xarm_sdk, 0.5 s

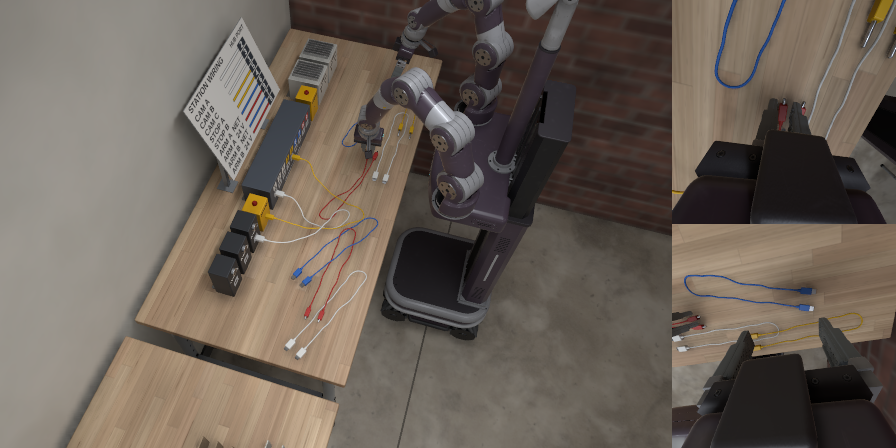R 350 -313 185, 22 0 -98, 0 -100 0, 94. L 382 -53 36, 2 -25 -97, -100 -7 0, 20. Base. Camera 133 1184 1551, 15 -50 -85, -96 -29 0
right.set_servo_cartesian([350.2, -312.6, 184.5, 179.9, -12.8, 0.0])
right.set_gripper_position(850)
left.set_servo_cartesian([381.7, -52.6, 36.2, -179.9, -14.7, -86.0])
left.set_gripper_position(178)
base.move(0.0, 0.0, 0.0)

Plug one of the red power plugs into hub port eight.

right.set_servo_cartesian([350.3, -312.3, 184.6, 179.8, -12.8, 0.1])
left.set_servo_cartesian([376.7, -36.0, 38.8, -179.7, -20.2, -81.4])
base.move(0.1, 0.1, 0.0)
